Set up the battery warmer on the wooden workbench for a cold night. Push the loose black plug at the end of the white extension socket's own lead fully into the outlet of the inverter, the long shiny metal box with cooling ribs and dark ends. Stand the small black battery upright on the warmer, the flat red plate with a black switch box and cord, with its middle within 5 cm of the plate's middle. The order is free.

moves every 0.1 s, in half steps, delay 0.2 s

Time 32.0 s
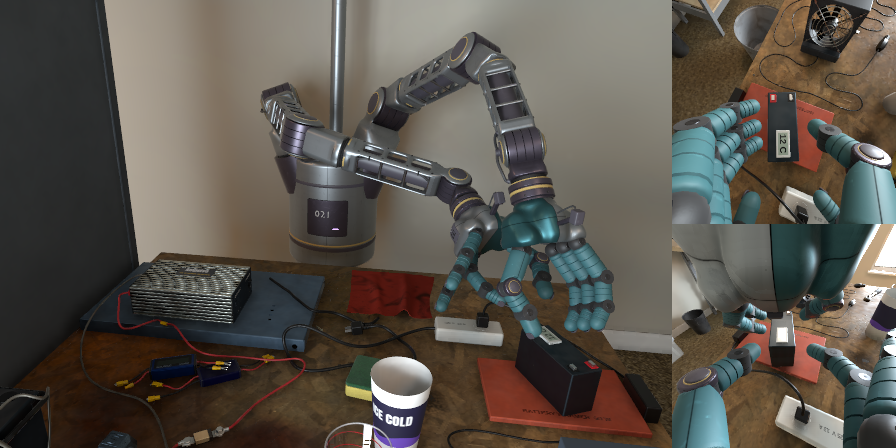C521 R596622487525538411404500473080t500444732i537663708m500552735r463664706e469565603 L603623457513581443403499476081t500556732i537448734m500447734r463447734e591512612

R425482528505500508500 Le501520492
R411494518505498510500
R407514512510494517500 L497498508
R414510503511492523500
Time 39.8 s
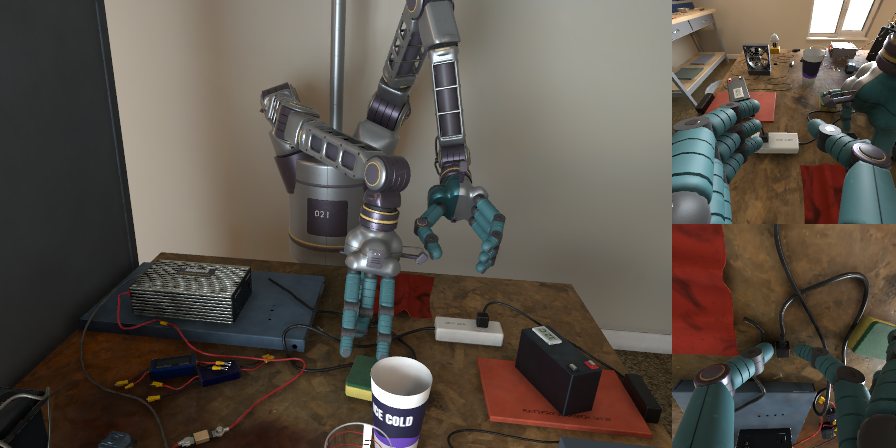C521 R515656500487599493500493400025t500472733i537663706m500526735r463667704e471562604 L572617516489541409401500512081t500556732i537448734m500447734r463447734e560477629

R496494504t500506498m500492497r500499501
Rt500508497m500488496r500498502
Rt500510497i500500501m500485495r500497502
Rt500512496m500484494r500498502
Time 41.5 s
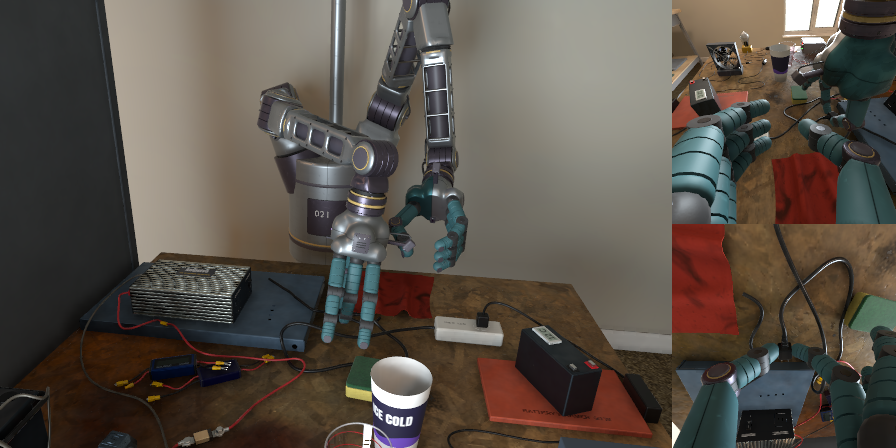C521 R503647501484598492497492400019t500477732i537645721m500524735r463647719e457554602 L547620524471541413405501531048t500540731i537463734m500463734r463463734e556477628

R404488504503514510500i500489506r500489506 L389510536500528502500t500495499i500502500m500503500r500502500
R402488505503514510500i500490505r500489506 L391510534500526502500t500484495i500508498m500508498r500508498
R404488506503514512500i500490505r500489506 L391508536500526502500t500499500i500501500m500501500r500501500
R408490506503514510500r500490505 L391504536500522500500t500494499i500505499m500504499r500505499
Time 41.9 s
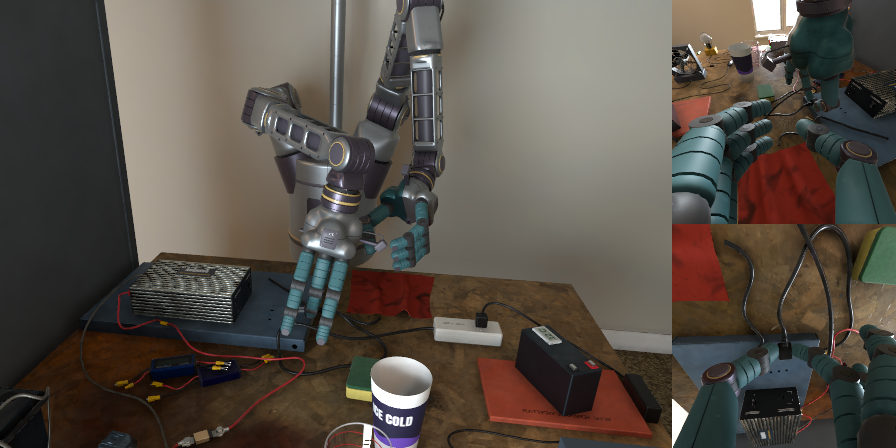C521 R486645501477597494489492401019t500477732i537633728m500524735r463636726e449552602 L527623530458541419411500546038t500534731i537467734m500468734r463467734e553478626

R416492505503510508500 L392500538498520500500t500508503i500496501m500496501r500496501
R426494506501508506500 L390496538498518502500i500497501r500497501
R436498505 L391494538500518502500
R448498504500502504500 L391492536500518502500
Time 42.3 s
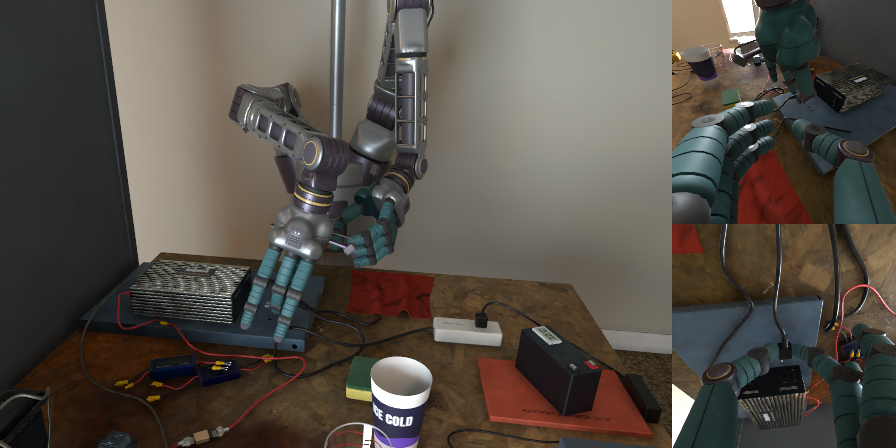C521 R466644502471596498482493402019t500477732i537625732m500524735r463625732e438550603 L502624539446540426420501559035t500532731i537469734m500469734r463469734e544480624

R456500503 L393494538500516502500
R472500505 L392496538498516502500
R480498504 L391494536498516502500
R490496503500502500500 L393492530498514500500
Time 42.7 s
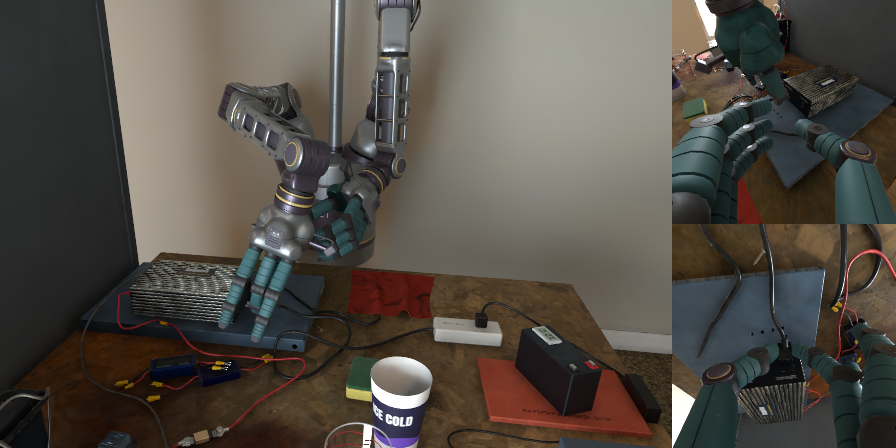C521 R457644502470595498481493402019t500477732i537625732m500524735r463625732e432549603 L479624547437539432427500568039t500535731i537468734m500468734r463468734e534479625

L392490520500514500500
L392490506500512500500
L392486492500508500500
L395484477502504500500
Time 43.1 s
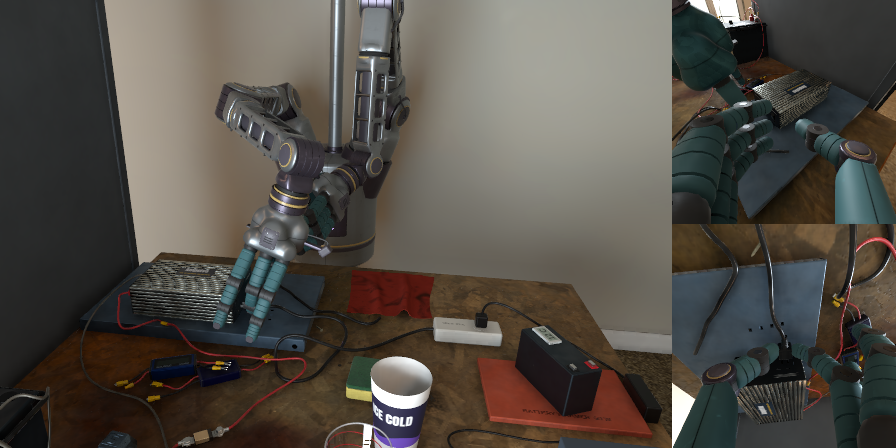C521 R456644503470596499481493402019t500477732i537625732m500524735r463625732e431549603 L456623551431538438433500574039t500535731i537468734m500468734r463468734e524480627

L394482467502504500500
L395480461
L395482461500502498500
L397484461
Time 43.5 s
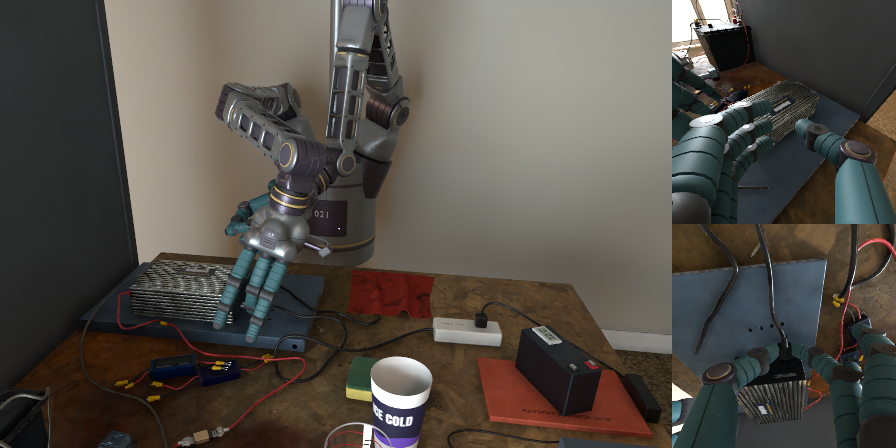C521 R456644503470595499481493402019t500477732i537625732m500524735r463625732e432549603 L437621546430539441435499576039t500535731i537468734m500468734r463468734e516480629

L403488460500500498500
L415496459502500498500
L427504460
L448514465
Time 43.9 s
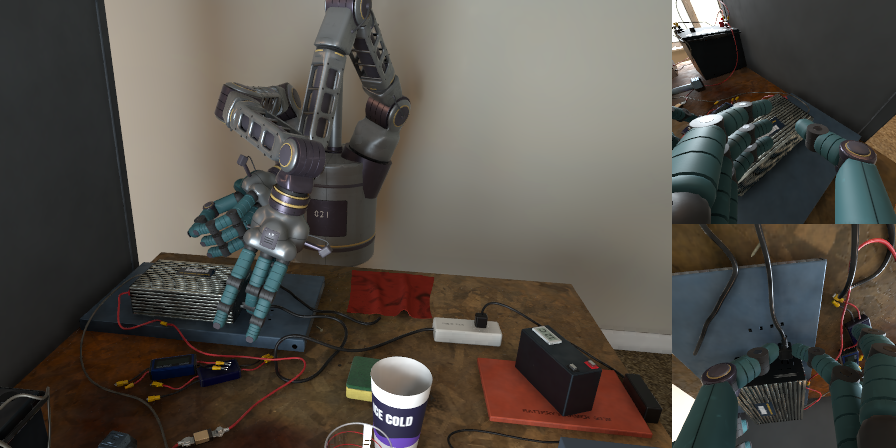C521 R456644503470595499481493402019t500477732i537625732m500524735r463625732e431549603 L413619537429541442437499577039t500535731i537468734m500468734r463468734e503484630

L467522473
L484524484
L495528492
L500526496
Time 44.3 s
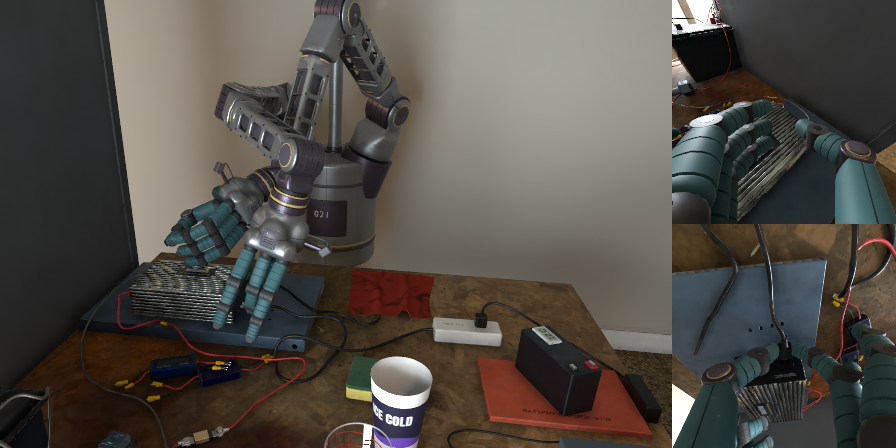C521 R456645503470596499481493402019t500477732i537625732m500524735r463625732e431549603 L404624531429541443437499577039t500535731i537468734m500468734r463468734e497491628

L502526500
L502530500
L500532500r500496502
L500532502r500495503
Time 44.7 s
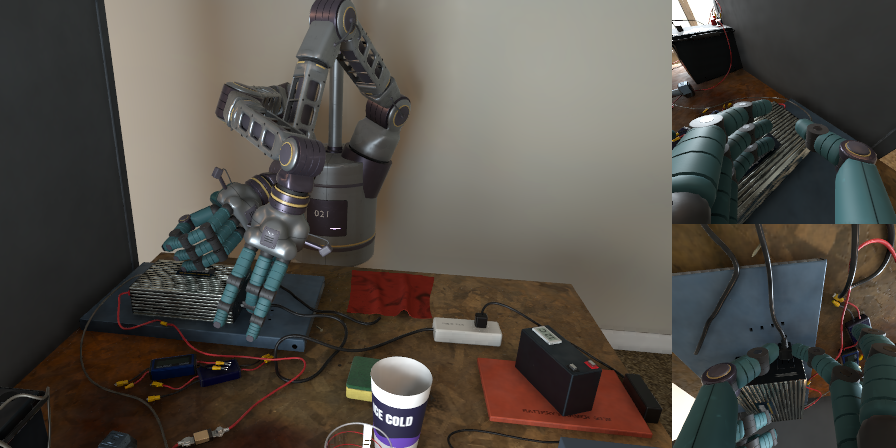C521 R456644503470595499481493402019t500477732i537625732m500524735r463625732e432549603 L404625530429539441436501577039t500535731i537468734m500468734r463471732e494493627

Lr500493504
Lr500493505
Lr500492505
Lr500491505
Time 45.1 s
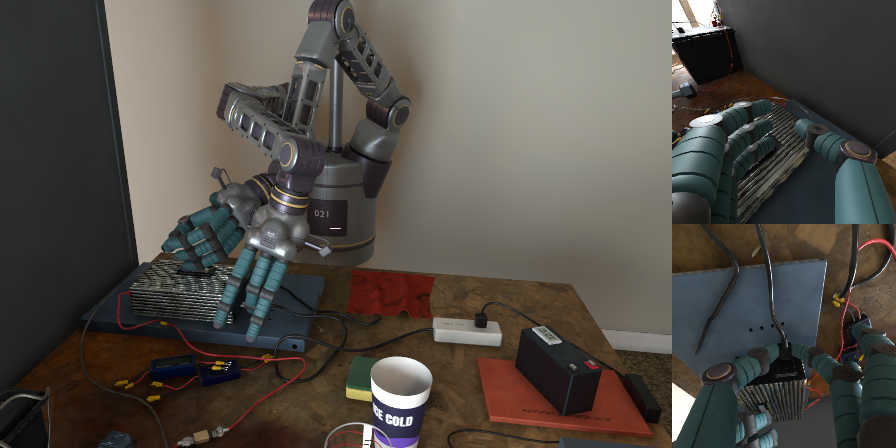C521 R456644503470595499481493402019t500477732i537625732m500524735r463625732e432550603 L404625530430540441436503577039t500535732i537468734m500468734r463471732e494493627

Lr500491505
R500498498 Lr500490506
R500500498 Lr500489506
hold
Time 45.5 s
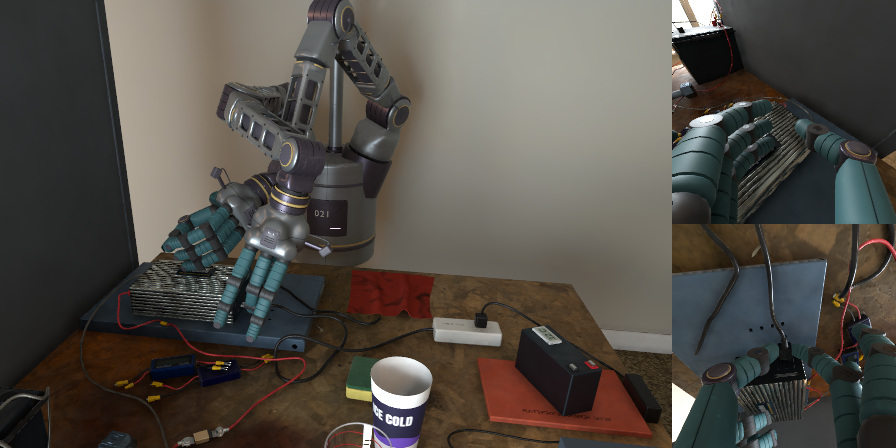C521 R456644503470595499481493402019t500477732i537625732m500524735r463625732e432550603 L404625530430540440436503577039t500535732i537468734m500468734r463470733e493493628

Lr500488505
Lr500487505
Lr500487506
Lr500486506
hold
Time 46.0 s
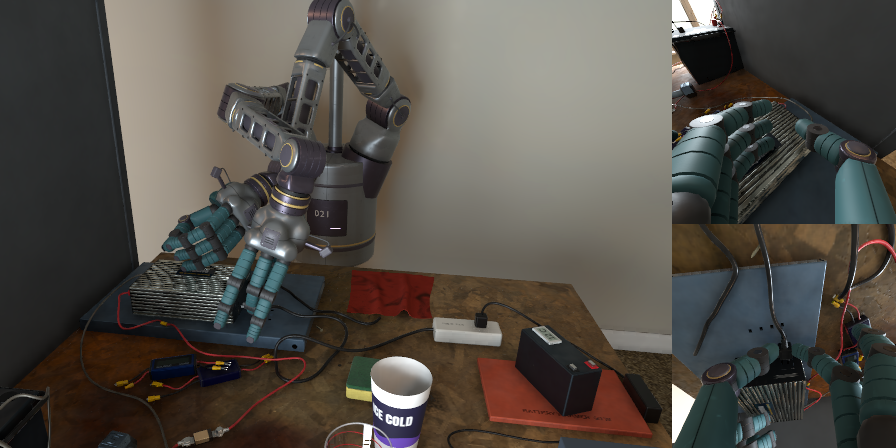C521 R456645502470595499481493402019t500477732i537625732m500524735r463625732e433550603 L404625530430540440436503577039t500535732i537468734m500468734r463470733e493493628

Lr500485505
Lr500485505
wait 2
Lr500485505
hold
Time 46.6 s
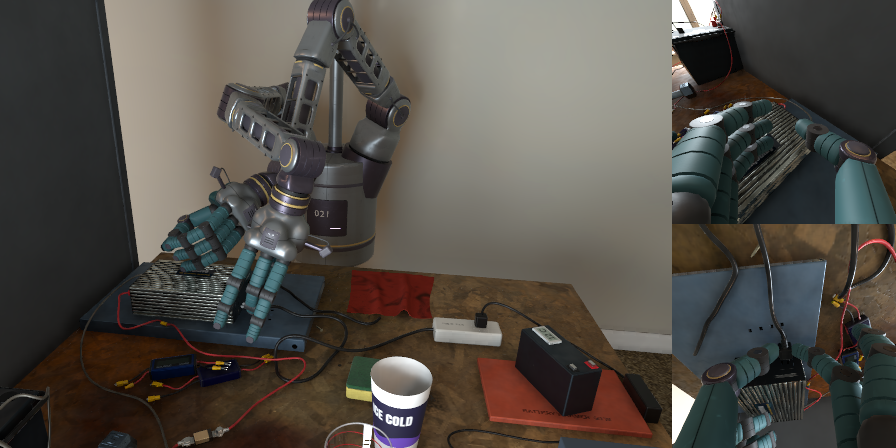C521 R456645502470595499481493402019t500477732i537625732m500524735r463625732e432550603 L403625530430540440436503577039t500535732i537468734m500468734r463468735e493493628

R498498500
hold
hold
R500498500 Lr500484504
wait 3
Lr500485505
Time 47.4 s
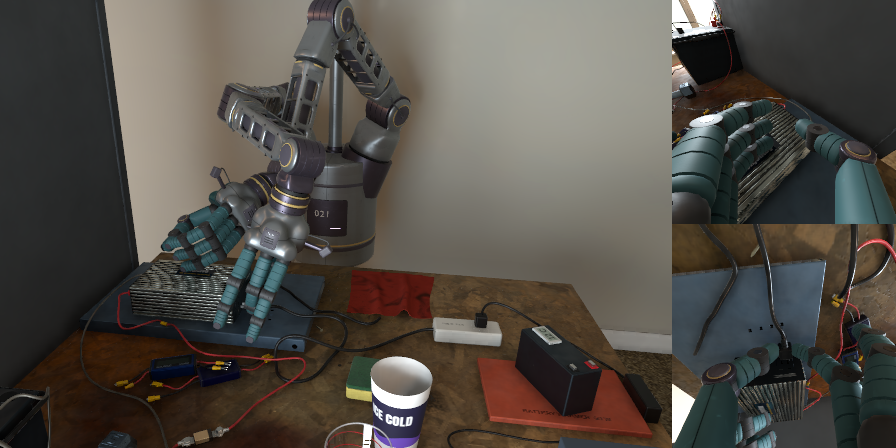C521 R456644502470595499481493402019t500477732i537625732m500524735r463625732e433550603 L403625530430540441436503577039t500535732i537468734m500468734r463467734e493493628

hold
hold
hold
hold
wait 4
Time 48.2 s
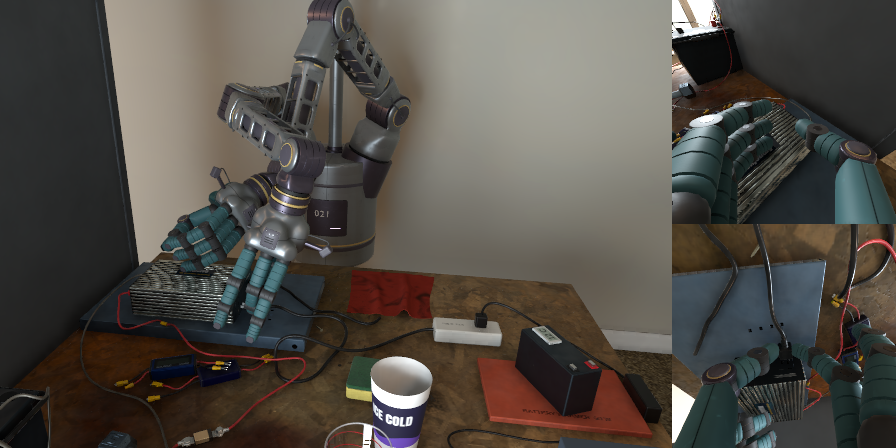C521 R456644502470595499481493402019t500477732i537625732m500524735r463625732e433550603 L403625530430540441436503577039t500535732i537468734m500468734r463467734e493493628

hold
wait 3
Lr500484505
hold
hold
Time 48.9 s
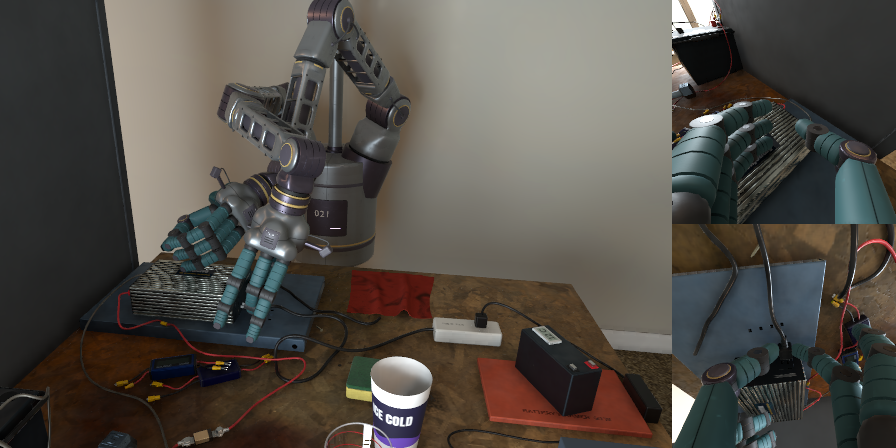C521 R456644502470595499481493402019t500477732i537625732m500524735r463625732e433550603 L403625530430540441436503577039t500535732i537468734m500468734r463467734e493493628

hold
hold
hold
hold
hold
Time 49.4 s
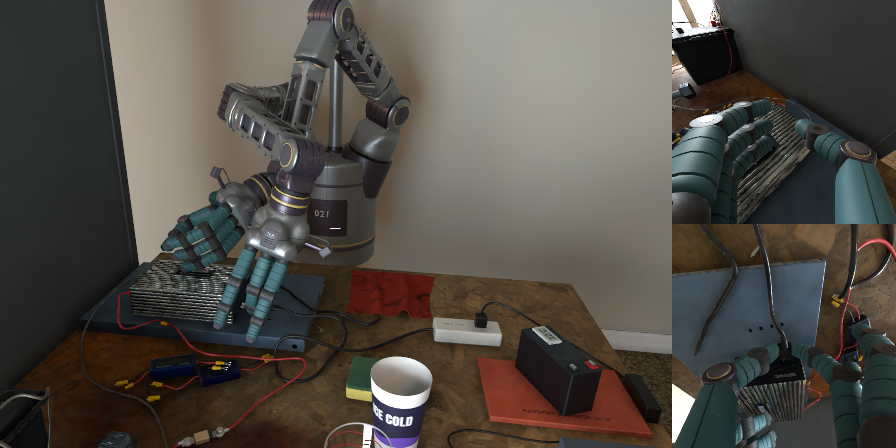C521 R456644502470595499481493402019t500477732i537625732m500524735r463625732e433550603 L403625530430540441436503577039t500535732i537468734m500468734r463467734e493493628

hold
hold
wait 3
R496498502498502500500 L508534497
R494500505496502500500 L508536497
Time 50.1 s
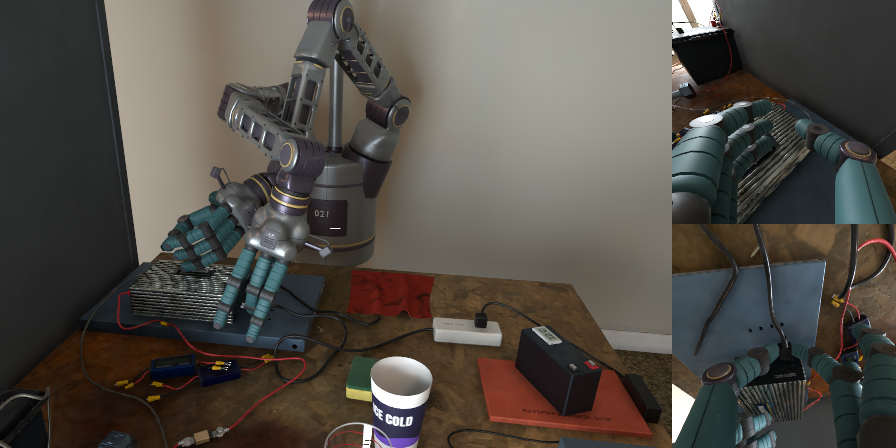C521 R456644502470595499481493402019t500477732i537625732m500524735r463625732e433550603 L403625530430540441436503577039t500535732i537468734m500468734r463467734e493493628

R489500507496500500500 L506538497
R487500507496500500500
R484498504498500500500 Lr500484506
R484500502
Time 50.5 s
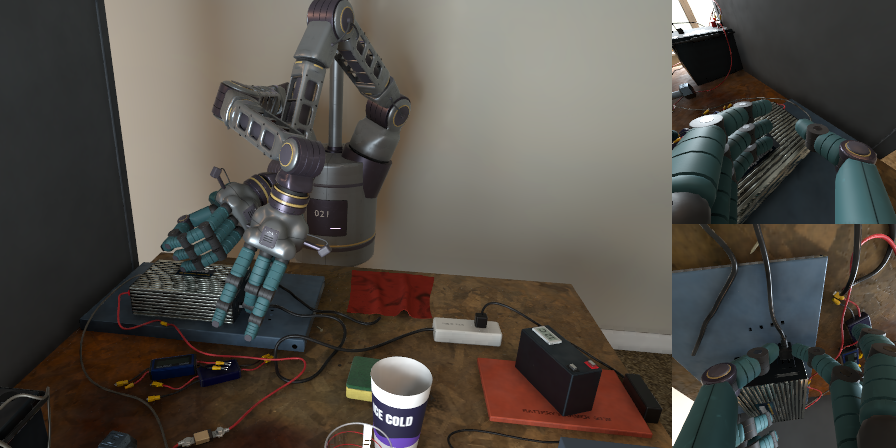C521 R455645503469595496481489402019t500477732i537625732m500524735r463625732e427548604 L403625530430539440436503577039t500535732i537468734m500468734r463467734e493493628

R488500499 L508538497
R486500500
hold
hold
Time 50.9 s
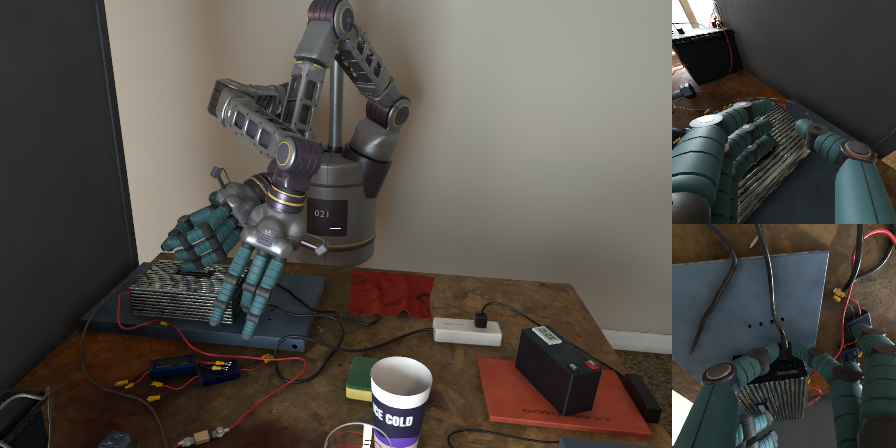C521 R454645504470595495482489402019t500477732i537625732m500524735r463625732e426548604 L403625530430539440436503577039t500535732i537468734m500468734r463468735e493493628

Lr500483505
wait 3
Lr500482505
R486500502
hold
R486500500
hold
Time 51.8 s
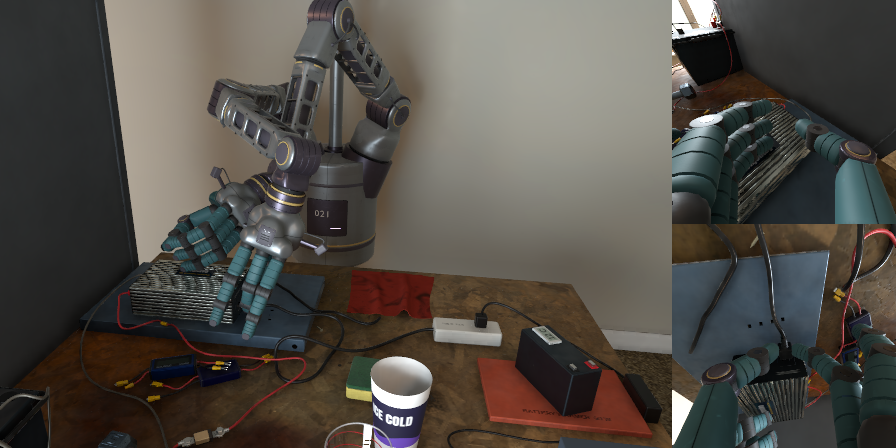C521 R454645504470595495482490402019t500477732i537625732m500524735r463625732e425547605 L403625530430539440436503577039t500535732i537468734m500468734r463468735e493493628

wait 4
Lr500482504
hold
hold
hold
L508538497
hold
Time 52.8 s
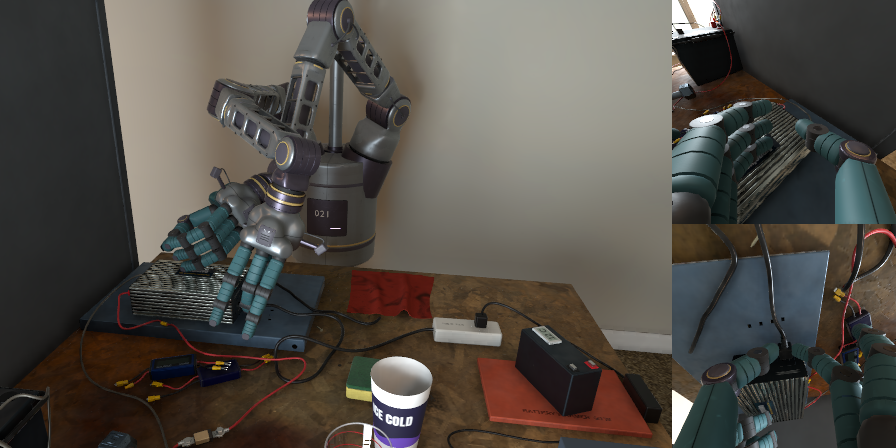C521 R454645504470595495482490402019t500477732i537625732m500524735r463625732e425548605 L403625530430539441436503577039t500535732i537468734m500468734r463467734e493493628

hold
hold
Lr500482505
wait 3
R502502500
R508502499 Lr500483505
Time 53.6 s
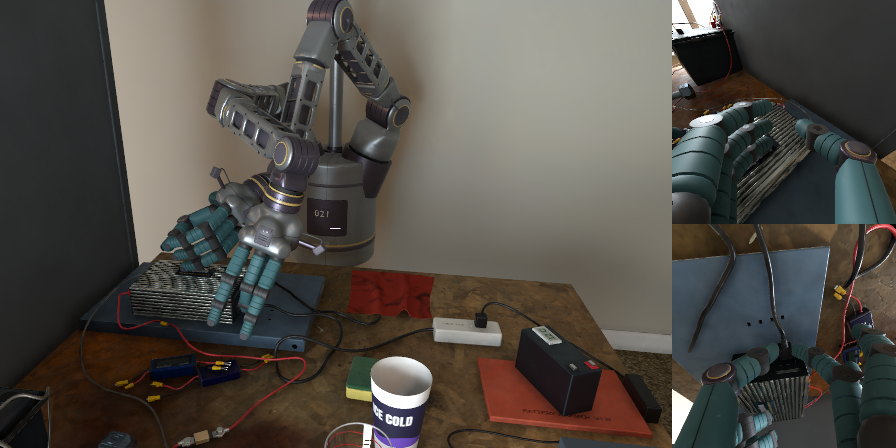C521 R453645504470595496482490402019t500477732i537625732m500524735r463625732e425548605 L403625530430539441436503577039t500535732i537468734m500468734r463466734e493493628

R508502499 Lr500483506
hold
R496500500 Lr500484506
R492500501 L508538497
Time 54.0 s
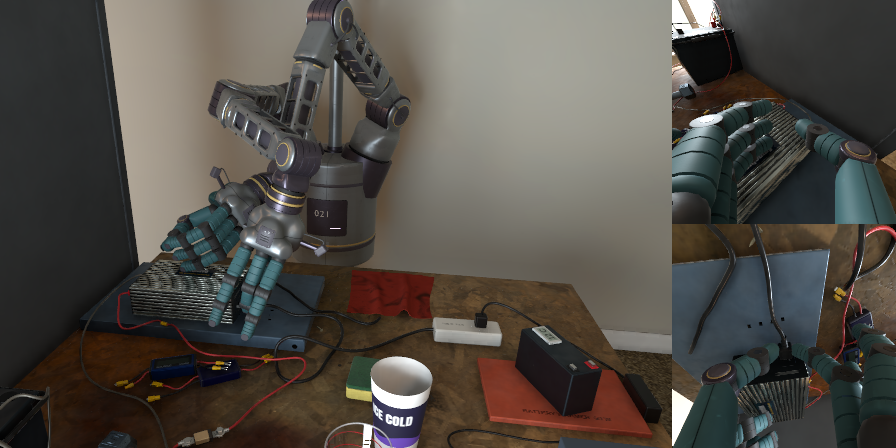C521 R454645504470595496481490402019t500477732i537625732m500524735r463625732e426548604 L403625530430539440436503577039t500535732i537468734m500468734r463466734e493493628

R490500501
R490498501
hold
hold
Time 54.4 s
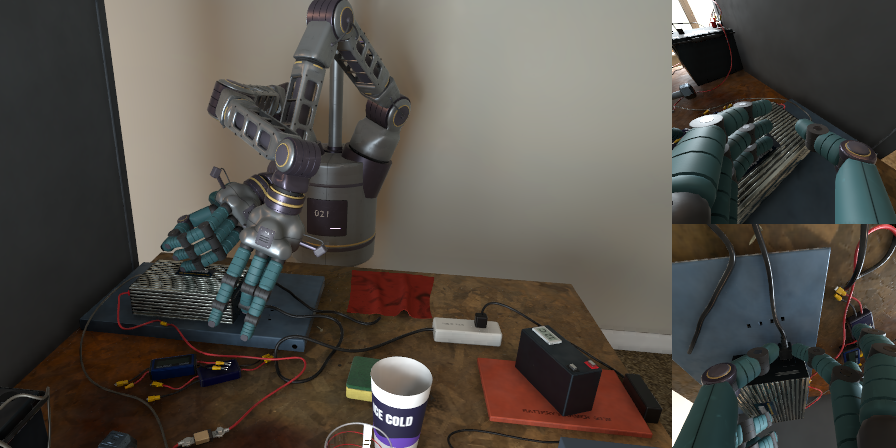C521 R453645504470595496482490402019t500477732i537625732m500524735r463625732e425548605 L403625530430539440436503577039t500535732i537468734m500468734r463467735e493493628

hold
R488500499500502502500 L508538497
R482500500500502504500
R478502500501502506500
R476502501501502506500e506514495
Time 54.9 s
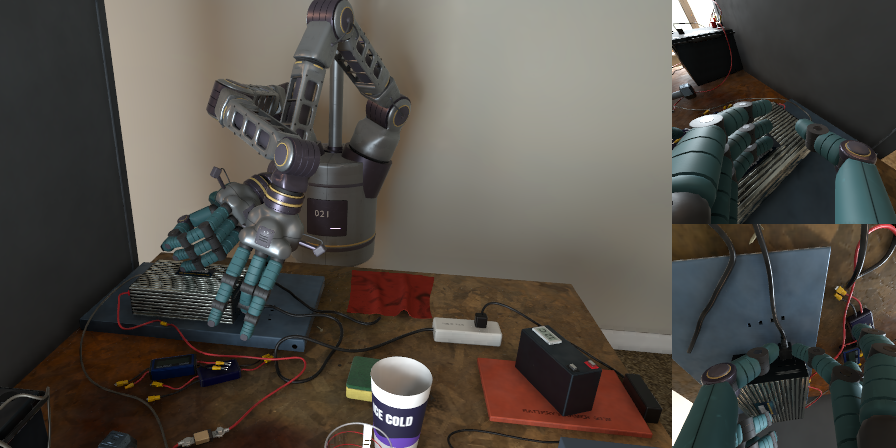C521 R453645504470595495482490402019t500477732i537625732m500524735r463625732e425548605 L403625530430539440436503577039t500535732i537468734m500468734r463467735e493493628

R474502501501502508500 Lr500482505
R470502501
R468502501501502508500
R464502504501504508500
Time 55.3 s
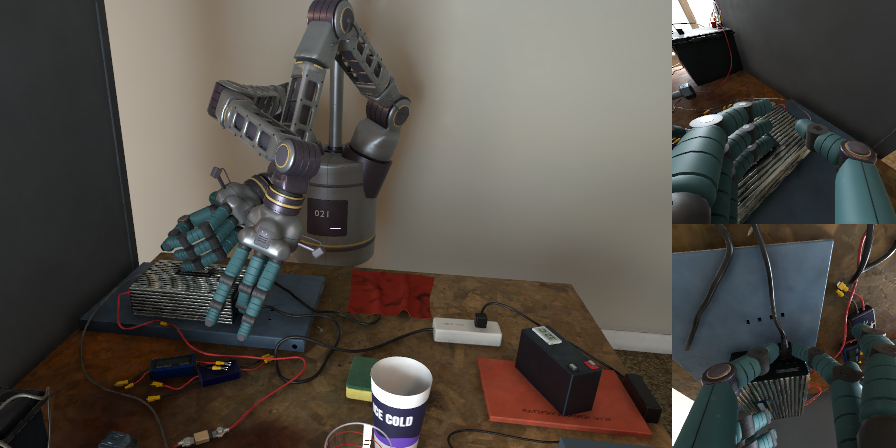C521 R451645504467594496483489402019t500477732i537625732m500524735r463625732e426549604 L403625530430539441436503577039t500535732i537468734m500468734r463468735e493494628

hold
hold
hold
hold
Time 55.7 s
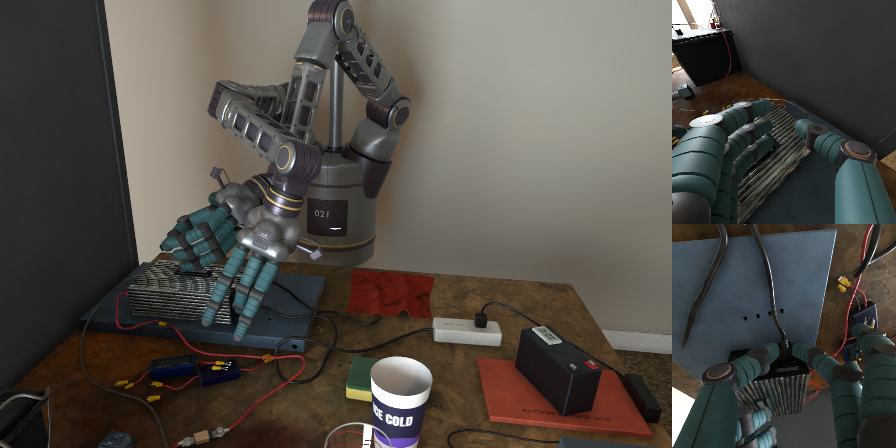C521 R449646504465593496483489402019t500478731i537625732m500525735r463625732e426548604 L403625530429538441437502577039t500535732i537468734m500468734r463468735e493494627

R474502503
hold
Lr500481505
hold
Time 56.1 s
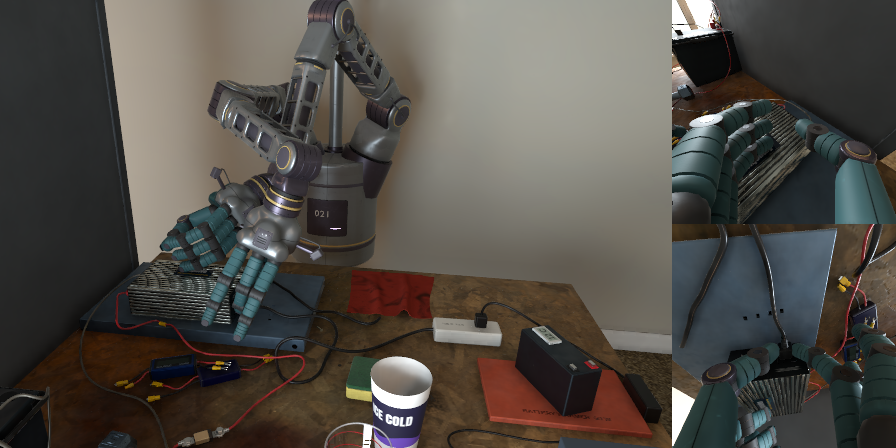C521 R449646504465593496483489402019t500478731i537625732m500525735r463625732e426548604 L403625530429538441437502577039t500535732i537468734m500468734r463468735e493494627

R476500503
R482498502500504498500
R490498501499502494500
R498498502499502494500
R504498502 L510538499
hold
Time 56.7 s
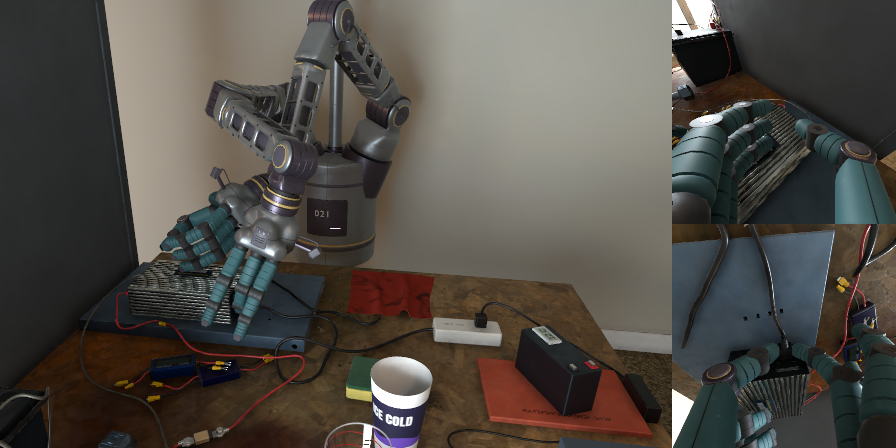C521 R449645504468595495482489402019t500478732i537625732m500525735r463625732e423548605 L403625530429538441437503577039t500535732i537468734m500468734r463467735e493494627

R504498502502502500500
Lr500482504
hold
R504498502500500498500t500521491m500465485
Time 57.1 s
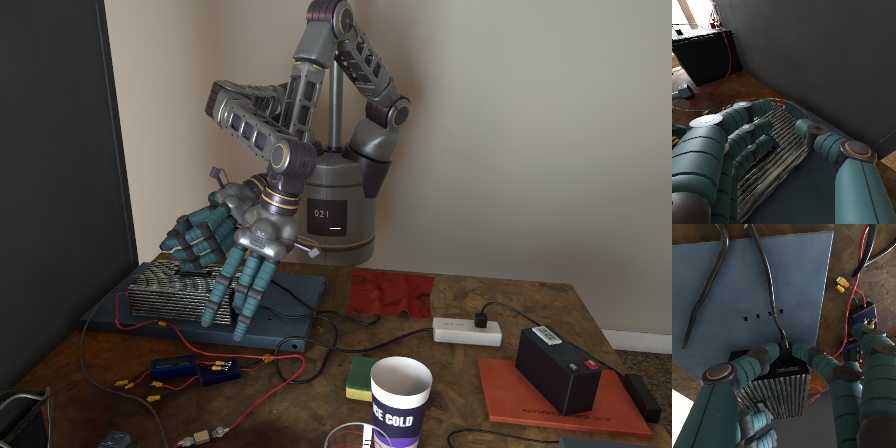C521 R449645504468595496482490402019t500478732i537625732m500525735r463625732e424549605 L402625530429539441437503577039t500535732i537468734m500468734r463467735e493493628

R502498502t500507497m500487496 L512532499
Rt500499500m500501500 L512522501
Rt500499500 L515506506e523500485
Rt500498500m500501500 L517488512r500484504
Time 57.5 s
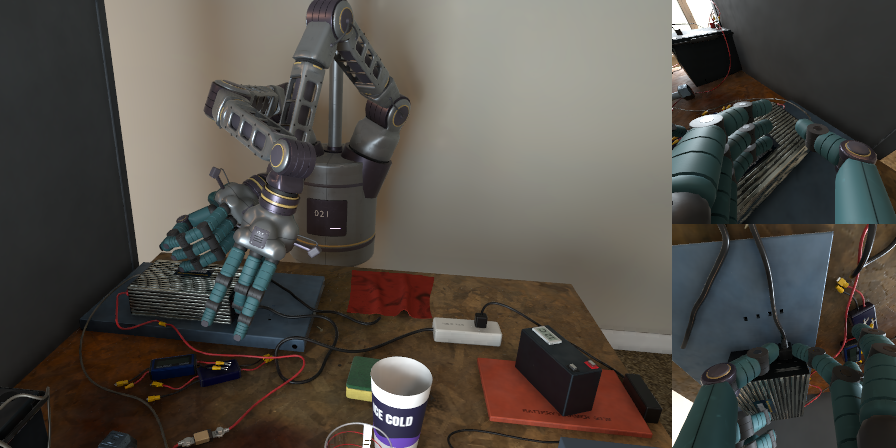C521 R449645504469595496482489402021t500476732i537625732m500526736r463625732e423548605 L402625531429539441437502577039t500535732i537468734m500468734r463465735e493493628

R504490502t500498500m500501500 L529468523
R506480501t500494500i500507497m500505500r500507497 L534452534r500497501
R510458503t500487500i500522488m500510499r500521489 L552450551r500512497
R512440503t500484500i500526484m500511499r500526485 L565458557r500516496
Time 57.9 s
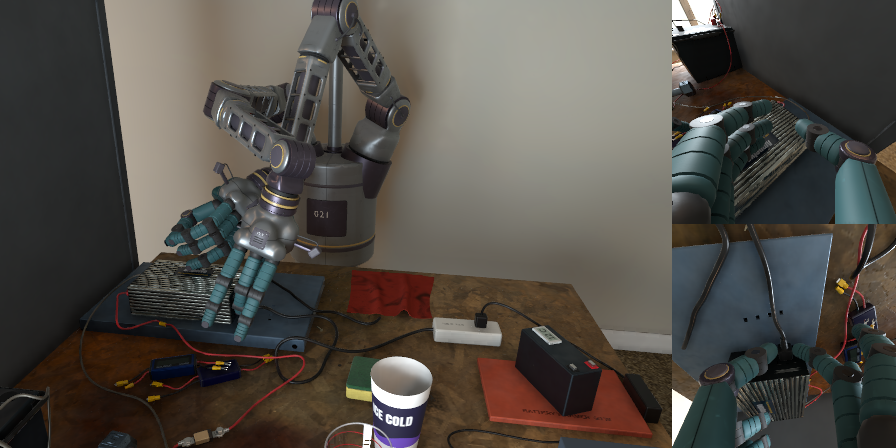C521 R450644504469595496482490402027t500473732i537626732m500528736r463626732e424547605 L407620535430541442436500577039t500535732i537468734m500468734r463450739e499486631

R514420500t500489500i500525483m500507499r500524485 L569468557r500514496
R516410500t500495500i500519486r500519486 L562476550
R516408500r500513489 L546484537500502500500
R514414500i500508494r500508493 L529488523
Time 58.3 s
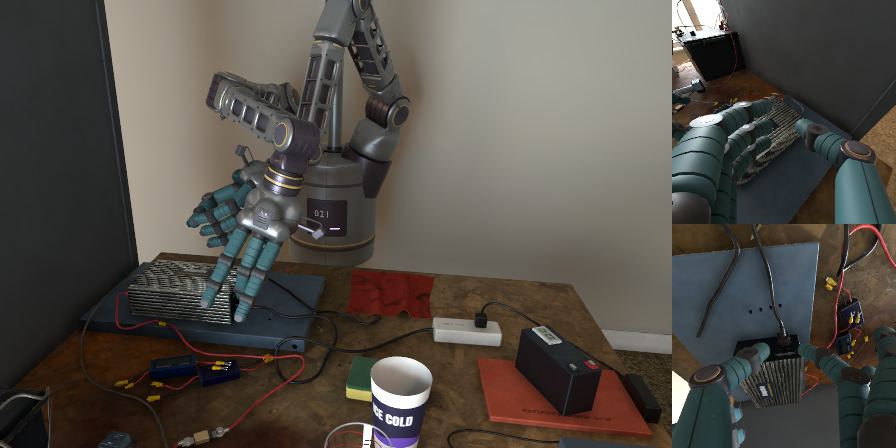C521 R452630503469595496482490402050t500459732i537656713m500538735r463655714e426540606 L420614546430541442436500577039t500535732i537468734m500468734r463466735e507477637

R508436501r500505496 L513494511
R506458501i500502498 L506496503
R502482502
Ri500501499
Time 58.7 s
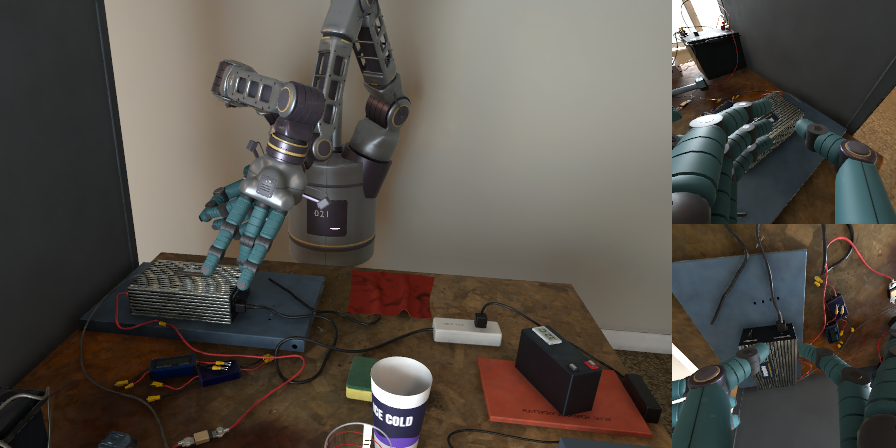C521 R454616503469595496481490402050t500459732i537663707m500538735r463665706e430534607 L423612549430541442436500577039t500535732i537468734m500468734r463467734e510475638

hold
hold
R500496504
hold
